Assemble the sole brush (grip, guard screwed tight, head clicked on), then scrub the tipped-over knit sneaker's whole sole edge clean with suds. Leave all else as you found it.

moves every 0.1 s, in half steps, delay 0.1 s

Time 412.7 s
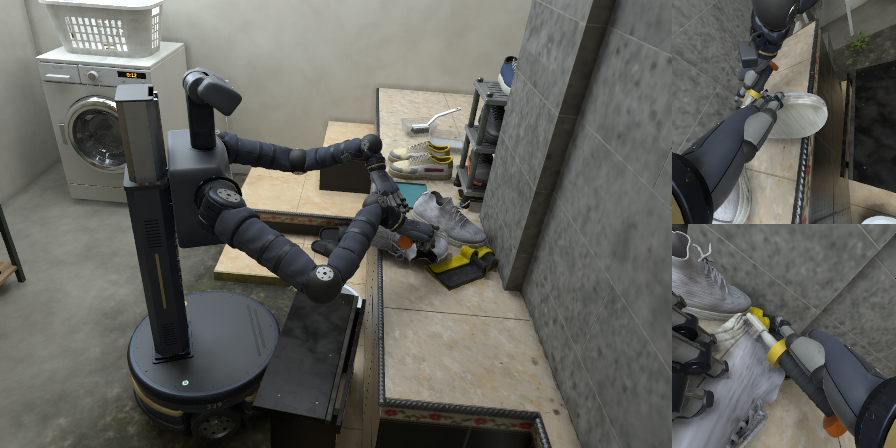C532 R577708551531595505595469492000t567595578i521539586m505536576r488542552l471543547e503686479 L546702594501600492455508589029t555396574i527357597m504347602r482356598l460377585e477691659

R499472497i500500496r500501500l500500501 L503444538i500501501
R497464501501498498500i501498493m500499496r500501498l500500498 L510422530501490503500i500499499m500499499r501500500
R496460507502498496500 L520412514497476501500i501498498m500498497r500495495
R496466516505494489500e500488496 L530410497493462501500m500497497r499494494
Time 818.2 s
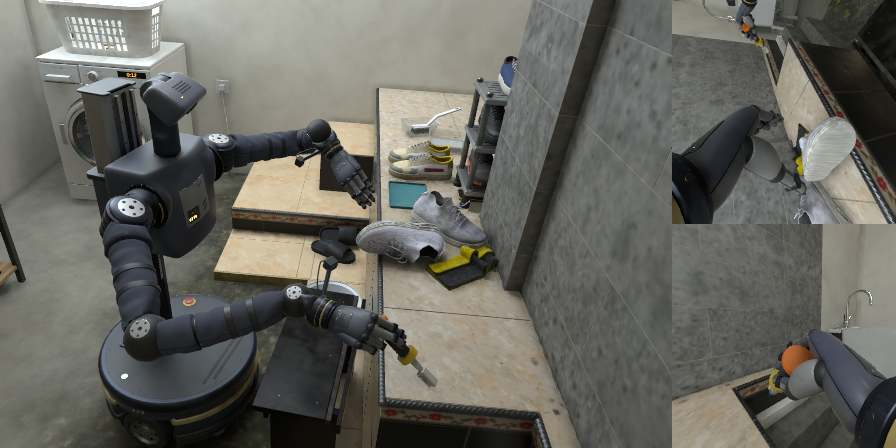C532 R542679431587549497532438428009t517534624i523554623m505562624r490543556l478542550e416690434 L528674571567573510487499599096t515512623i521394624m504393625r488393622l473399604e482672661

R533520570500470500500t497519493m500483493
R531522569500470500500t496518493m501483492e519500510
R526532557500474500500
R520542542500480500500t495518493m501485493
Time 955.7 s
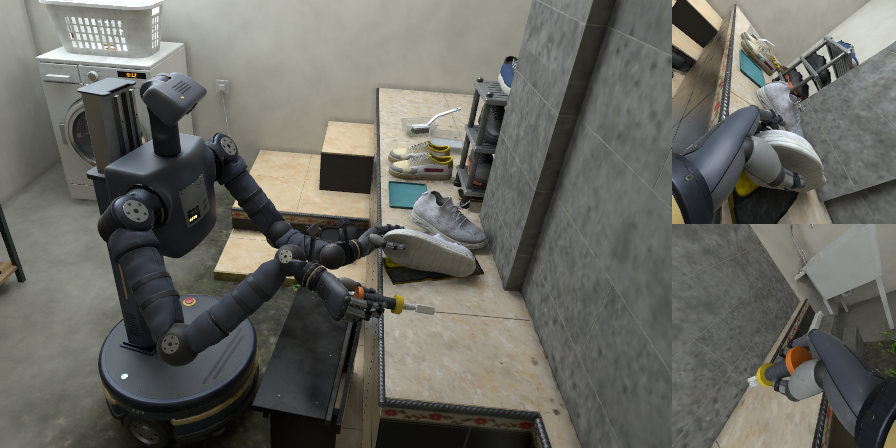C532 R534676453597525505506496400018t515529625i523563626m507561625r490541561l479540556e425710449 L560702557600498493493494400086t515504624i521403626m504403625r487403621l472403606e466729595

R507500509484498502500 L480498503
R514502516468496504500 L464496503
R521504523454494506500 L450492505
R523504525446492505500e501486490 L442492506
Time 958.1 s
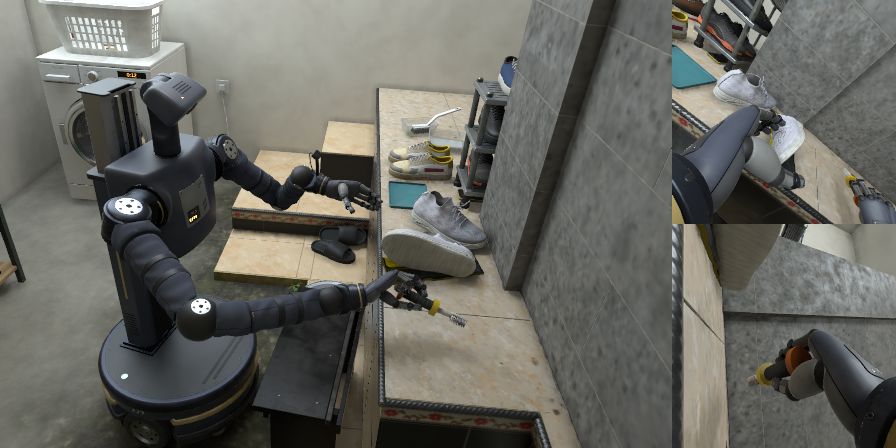C532 R564699485591522466540448575018t515529625i524563626m507561625r490541561l479540556e438688449 L532683569555524420418500443086t515504624i521403626m504403625r488403621l472403606e461724650

R524540527441498512500t500503499
R523538525443500511500m500501500r500500502l500500501e545444538
R519532524449500511500t500504499
R514522516465500509500t501508498i500495499m500498499r500500499
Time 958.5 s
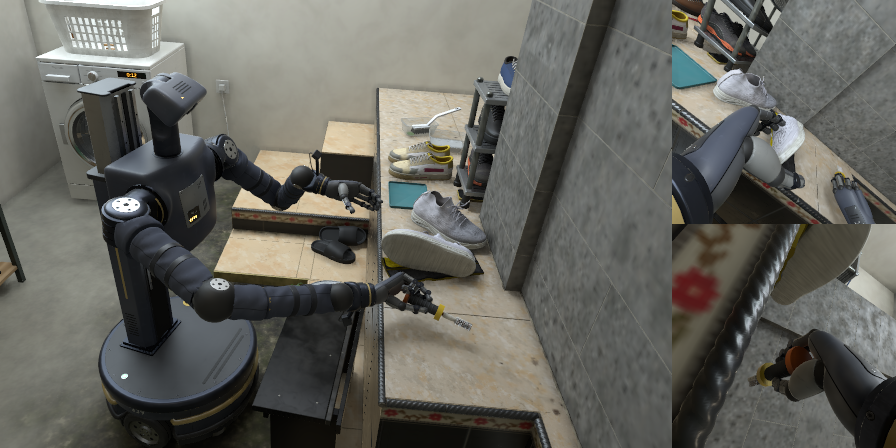C532 R569708491590512459542489590019t515529625i524564626m506561625r490541562l478540556e447679456 L532683569555524420418500443086t515504624i521403626m504403625r488403621l472403606e461724650

R509514509479502507500t501510498i499493499m500497499r500500497l501501498
R504506503t501511498m500497499
R500500502498500500500t501509498i498492498r500500497l501501498
Rt501507498i499494498m500499499r500501497l500500498
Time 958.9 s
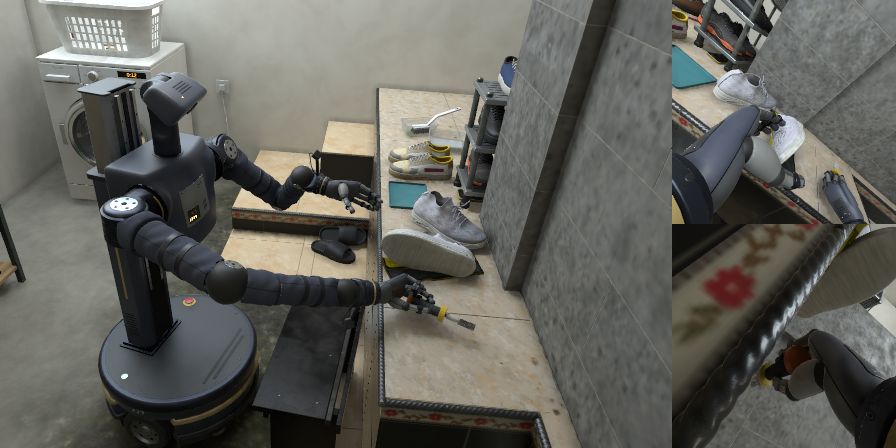C532 R572711494590508456543508590017t515530624i524564626m506560625r490541561l479540555e451673461 L532683569555524420418499443086t515504624i521403626m504403625r488403621l472403606e461724650

Rt501505498m500499500
Rt501504499i499495499m500501501r500501500
Rt501504499r500500502l500500501
Rm500501500l500500502
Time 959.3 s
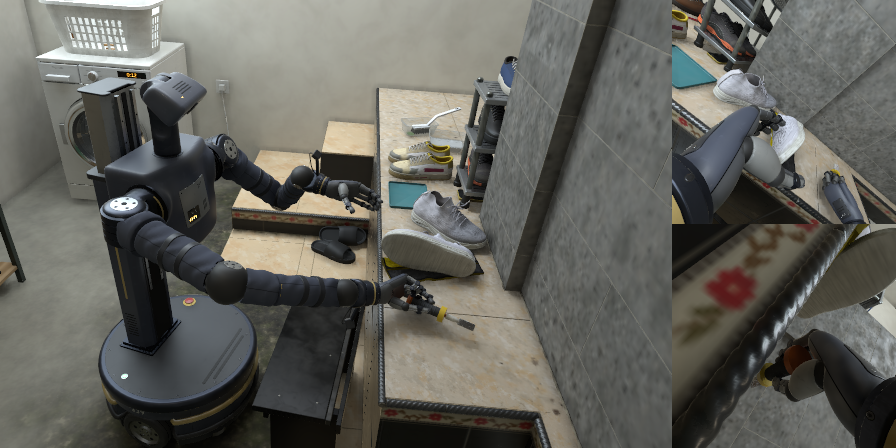C532 R571712494590508457543508590017t515530624i524564626m506560625r490542558l479540553e451673461 L532683569555524420418500443086t515504624i521403626m504403625r488403621l472403606e461724650

Rt501504500i499496499r500499502
Rt500503500r500499502l501499502 L500500500
R498496500r500499502l501499502 L502502500
Rt500503499r500500502
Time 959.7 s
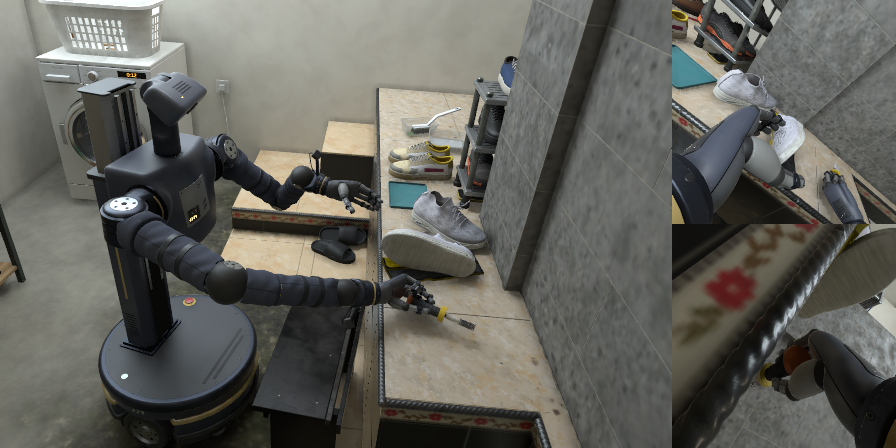C532 R571712494590508457543508590018t515529625i524564626m506561625r490541561l478540555e451673461 L532683569555524420418500443086t515504624i521403626m504403625r488403621l472403606e461724650

R500498500l500500501
Ri500497499r500500502l500500501
Rt500503499
Rl500500501
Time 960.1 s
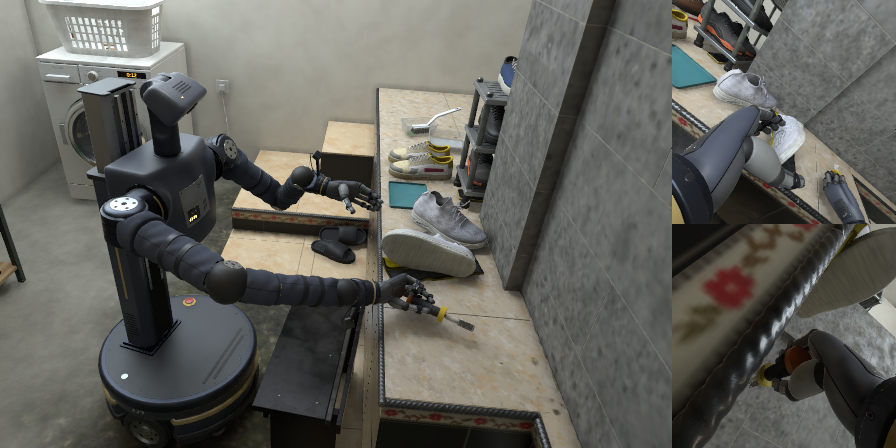C532 R571711494590508457543508590019t515529625i524563626m506561625r490541563l479539557e451673461 L533683569555524420418500443086t515504624i521403626m504403625r488403621l472403606e461724650

hold
R498502502498500498500t501505499i499495499m500499500r500500499
R498506502496500497500t501507499r500500498l500500498
R500514500493498495500i499494498r500500497
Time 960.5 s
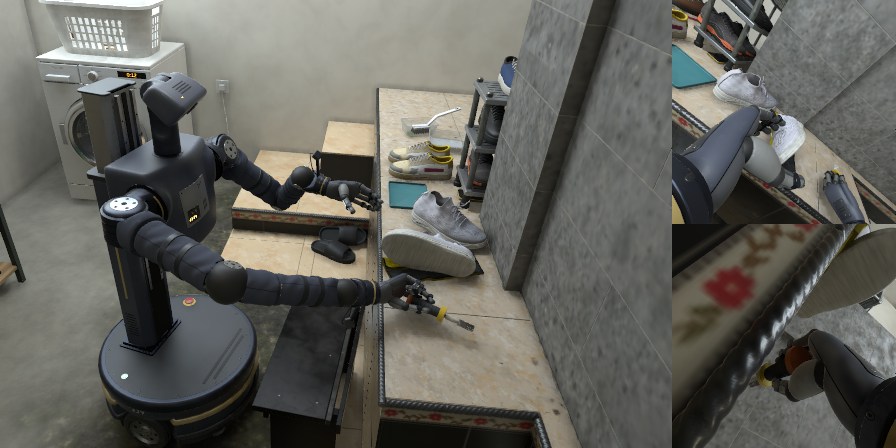C532 R571711494590507457543508590018t515529624i524563626m506561625r490541564l478539558e451673461 L533683569555524420418500443086t515504624i521403626m504403625r488403621l472403606e461724650

R500520498491498491500l501501498
R498522500491498491500t501505499i499495499r499501498l501501498
R500518500t501504499i499496499r499501499l500500499
R500512500497500496500t501503499m500501500r500500501l500500501
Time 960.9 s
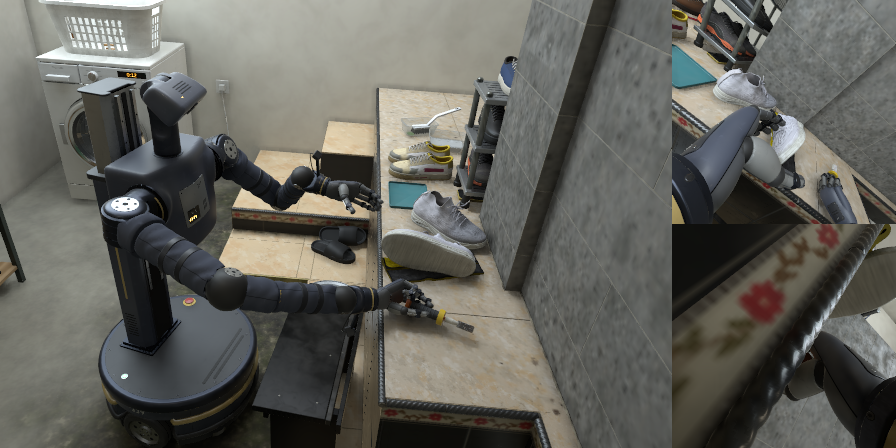C532 R571715494591500458542511590018t515529625i524564626m506560625r490541561l479540555e451679461 L533683569555524420418499443086t515504624i521403626m504403625r488403621l472403606e461724650

R498508500t500503499
R500504500r500500502
Rl501500501
Rt500505499r500500501
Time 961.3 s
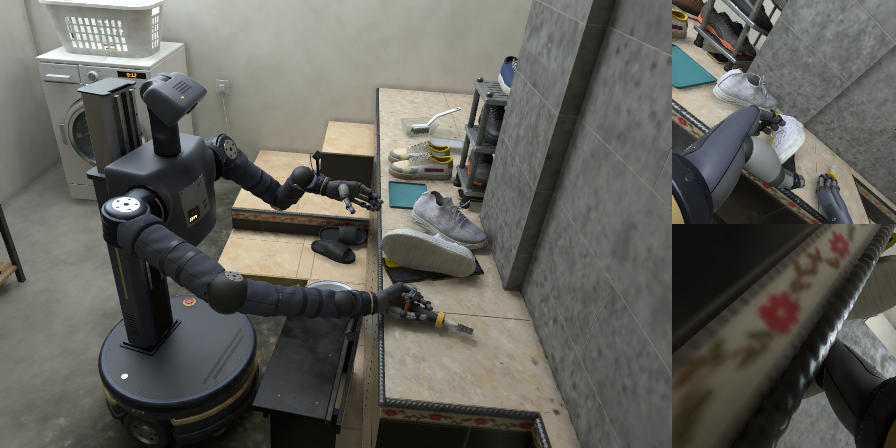C532 R571717494590498458542512590019t515529625i524563626m506561625r490541562l479540556e451681462 L533683569555524420418500443086t515504624i521403626m504403625r488403621l472403606e461724650

Rt501506499i499495499m500499500
Rr500500499l500500499
Rr500500498
Rt501504499
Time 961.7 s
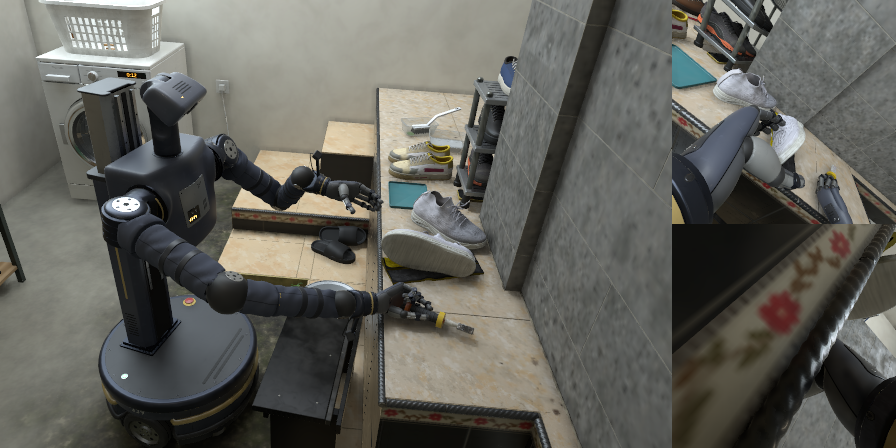C532 R571717494591498458542512590018t515529625i524564626m506561625r490541563l479540557e451681462 L533683569555524420418500443086t515504624i521403626m504403625r488403621l472403606e461724650

Rt500502500i500497500r499500500
R498500500t499500500i500501500r500500501l500500501
Rt500499500i500502500m500502500
Rt500498500i500503500m500504500
